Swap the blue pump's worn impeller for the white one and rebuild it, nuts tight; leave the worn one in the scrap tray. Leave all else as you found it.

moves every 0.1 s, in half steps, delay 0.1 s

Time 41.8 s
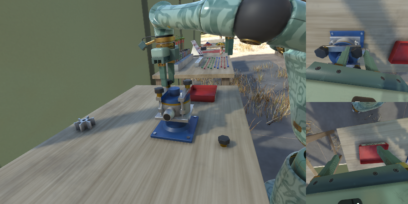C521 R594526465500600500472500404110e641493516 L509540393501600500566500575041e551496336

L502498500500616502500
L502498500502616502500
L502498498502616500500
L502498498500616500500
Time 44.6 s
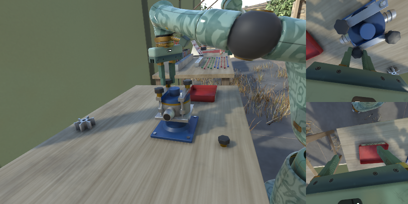C521 R594526465500600500472500404110e641493516 L509540393500600499414500450029e549504337

hold
L504500501500450498500
L504500501500404498500
L504500501500406498500
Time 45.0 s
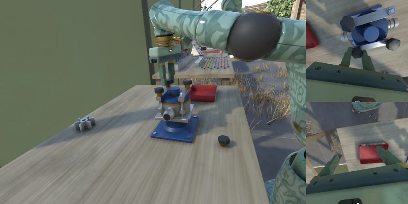C521 R594526465500600500472500404110e641493516 L509540393500600499431499428029e549504337

L504500501502426498500
L504500501500436498500e495532511
L504500499500448498500
L504500501502472500500
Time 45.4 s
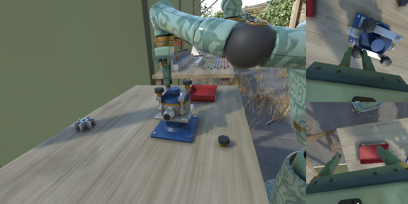C521 R594526465500600500472500404110e641493516 L509540393500600499480499402029e548508338

hold
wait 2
L502498500500500500500
hold
hold
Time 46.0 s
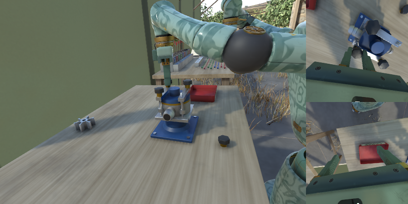C521 R594526465500600500472500404110e641493516 L509540393500600499488499401029e548511339

hold
L502498500502552500512e501482492
L504500499502602500500
L502500500502618500500
L500498500502618500500
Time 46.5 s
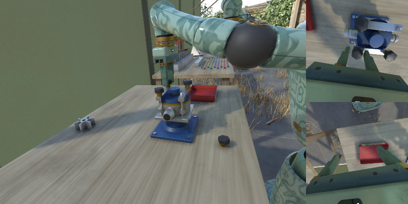C521 R594526465500600500472500404110e641493516 L509540393500600500442500419041e548508338

L500498500500616500500
L502498498500616502500
L502498500500616502500
L500498500500616500500
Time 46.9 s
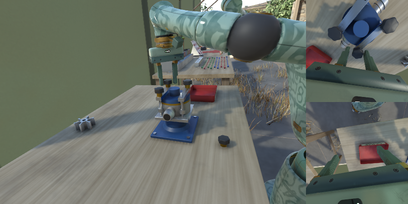C521 R594526465500600500472500404110e641493516 L509540393500600500400500494041e549504337

L500498500500618500500
L502498500502618500500
L502498498502616500500
L500498498502616502500
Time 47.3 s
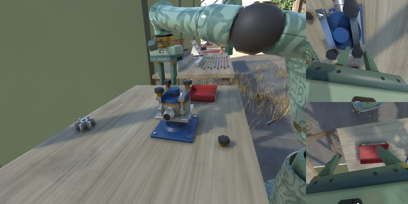C521 R594526465500600500472500404110e641493516 L509540393501600499433501575041e550501336

L500498500500616502500
L502498500500618502500
L502498500502618500500
L502498500500616500500
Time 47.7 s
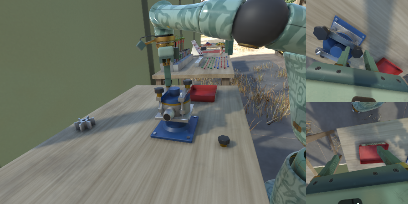C521 R594526465500600500472500404110e641493516 L509540393501600500517500599041e551498336

L502498500500616502500
L500498500502618502500
L500498498500616500500
L500498500500616500500
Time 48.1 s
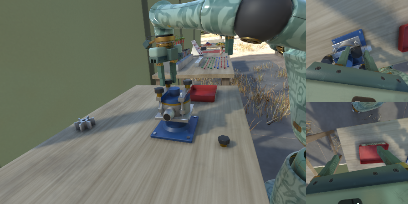C521 R594526465500600500472500404110e641493516 L509540393500600500587500549041e551496336

L502498500500616500500
L502498500502616500500
L502500498502618500500
L502498498500618502500
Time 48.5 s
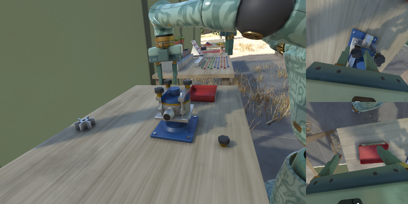C521 R594526465500600500472500404110e641493516 L509540393501600500593499463041e552494337

L500498500500616502500
L500498500500600500460
L502500500500518500500
L502498500500430500500e496512499
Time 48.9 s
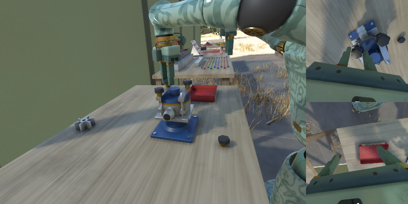C521 R594526465500600500472500404110e641493516 L509540393500600499543499410029e553492337

L504498499500390498500
L504498499500380498500
L504498499500380498500
L504498499500380498500
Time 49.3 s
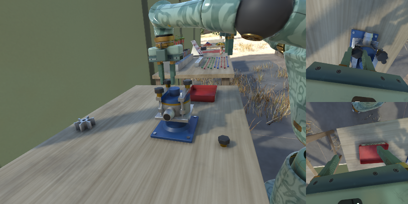C521 R594526465500600500472500404110e641493516 L509540393500600499595500468029e552494336

L504498499500382498500
L504498499500384498500
L504498499500382498500
L504498499500384498500
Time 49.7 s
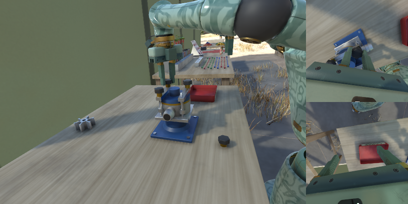C521 R594526465500600500472500404110e641493516 L509540393500600499584501555029e551496336

L504498499500384498500
L504498499502384498500
L504498499502382498500
L504498499500382498500
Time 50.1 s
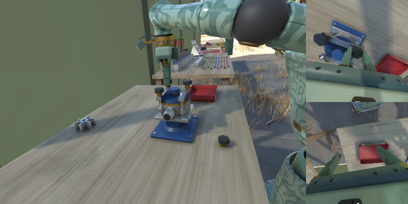C521 R594526465500600500472500404110e641493516 L508540393500600499510501600029e551497336

L504498499500382498500e494516503
L504498501502384498500
L504498501500384498500
L504498499500384498500
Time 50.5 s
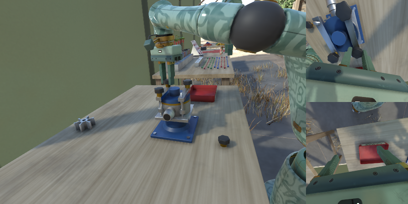C521 R594526465500600500472500404110e641493516 L509540393500600499428501570029e550500336

L504500499500382498500
L504500499500382498500
L504500501500384498500
L504500501500384498500e495522507
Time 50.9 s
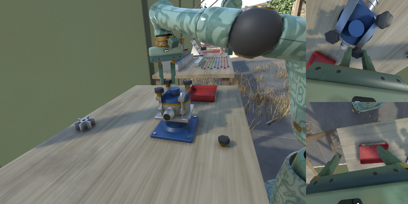C521 R594526465500600500472500404110e641493516 L509540393500600499401500487029e549503336

L504500501500384498500
L504500501500386498500
L504500499500400498500
L504500499500418498500
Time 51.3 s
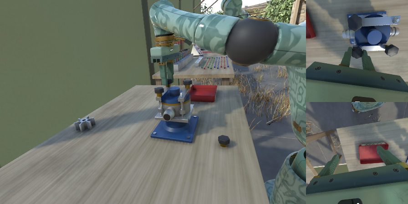C521 R594526465500600500472500404110e641493516 L509540393500600499446499416029e548506338

L504500499500432498512e497526508
L504500499500494498500
L504500501502568500500e501488494
L502498500502608500500
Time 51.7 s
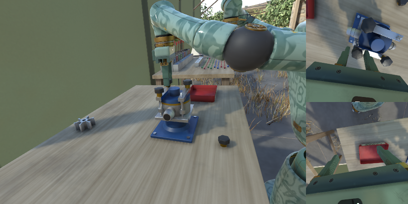C521 R594526465500600500472500404110e641493516 L509540393501600499465500406041e548510339

L500498498500616500500e505468495
L500498500500616502500
L502496500502618502500
L502498498502618500500
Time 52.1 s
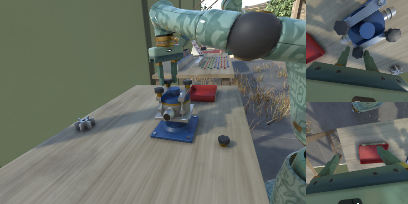C521 R594526465500600500472500404110e641493516 L509540393500600499405500468041e549504337

L500500498500616500500
L500498500500616502500
L502498502500616500500
L502498500500616500500
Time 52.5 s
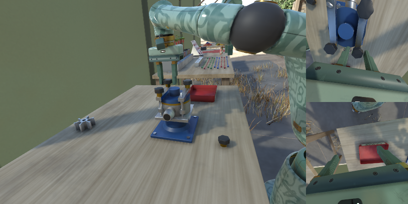C521 R594526465500600500472500404110e641493516 L509540393501600499416501554041e550501336

L500498500502616502500
L500498498502616502500
L502498498500618500500
L502498500500618500500
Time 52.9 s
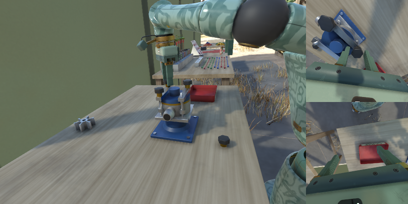C521 R594526465500600500472500404110e641493516 L509540393501600500489500599041e551498336

L502498502502618500500
L500498500502616502500
L500498498500616502500
L502498498500616502500
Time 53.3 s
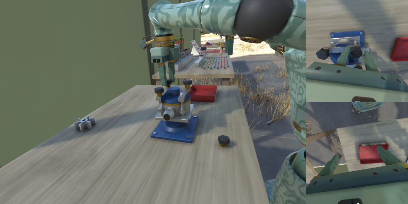C521 R594526465500600500472500404110e641493516 L509540393501600500571500570041e551495336

L502498500500616500500
L500498500500618500500
L500498500500618500500
L502498500502616500500
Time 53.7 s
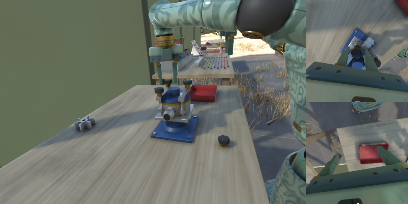C521 R594526465500600500472500404110e641493516 L509540393501600499599499488041e552493337

L502498500502616500500
L502498498500616502500
L502500498500614502500
L502500500500578500500
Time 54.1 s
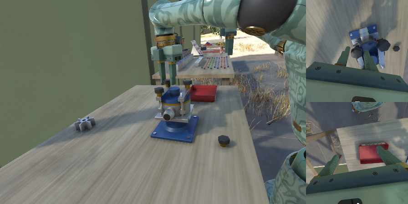C521 R594526465500600500472500404110e641493516 L509540393500600500553499415041e553492336

L500498500500530500500
hold
hold
Re500500500 L502498500500450500460e496510501
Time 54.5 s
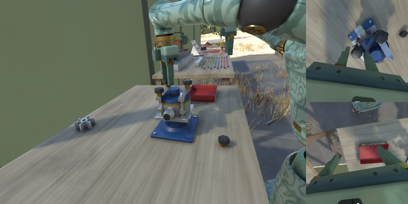C521 R594526465500600500472500404110e641493516 L509540393500600500531499405041e553492337

L502498500500400498500
L500500498500384498500
L502500498500382500500
L502500498500382500500
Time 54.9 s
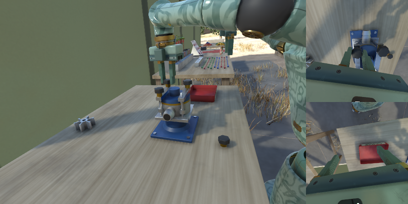C521 R594526465500600500472500404110e641493516 L509539393500600500586500448030e552493337

L502500498500384498500
L504500497500382498500
L504500497500382498500
L504500497500384498500
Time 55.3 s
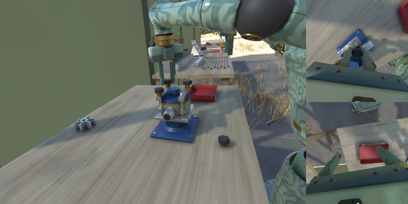C521 R594526465500600500472500404110e641493516 L508539393500600500594500535030e552494336

L506500497500384498500
L506500497499382496500
L506500499499382496500
L506500499500382498500e494518501
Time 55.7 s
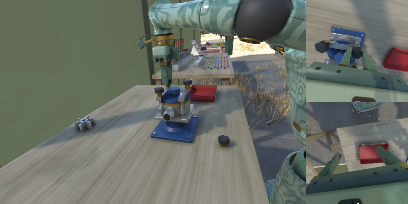C521 R594526465500600500472500404110e641493516 L508539393500600499531501595030e551496336

L506500499502382498500
L506500499502382498500
L506500501502384498500
L506500501502384498500
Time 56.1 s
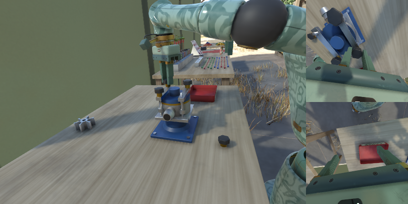C521 R594526465500600500472500404110e641493516 L508539393500600499445501584030e550498336

L506500501502384498500
L506500501502384498500
L505500503502382498500
L505500503502382498500
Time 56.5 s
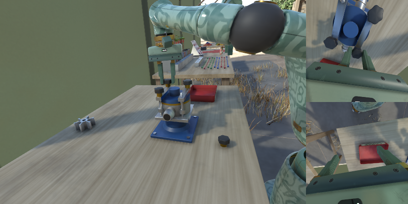C521 R594526465500600500472500404110e641493516 L509539393500600499400500510030e550501336

L505500503502384498500
L503500504500384498500
L502500502500386500500e495522505
L502500502502404500500
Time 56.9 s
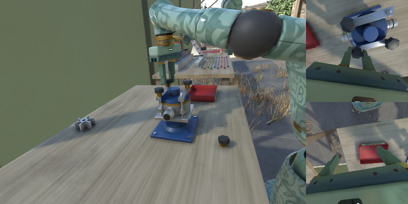C521 R594526465500600500472500404110e641493516 L509539393500600499430499428030e549503337

L502500502502424500500
L502502502500434500500
L502502502500476500512e497526507
L502502502502550500500
